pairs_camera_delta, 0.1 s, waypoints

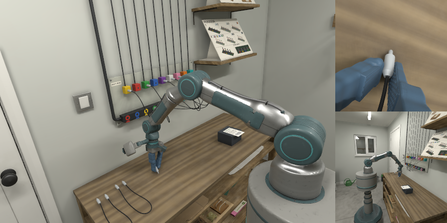R -74 319 1149, 5 98 21, -71 18 -68, 12. Base. Camera 716, -9 -93 -35

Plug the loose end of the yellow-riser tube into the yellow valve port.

position x=+0 y=+0 z=+0 rotation rx=+0.1 ry=+0.0 rz=+0.1 grip=-12 | base forward=+0 left=+1 turn_left=+0.0
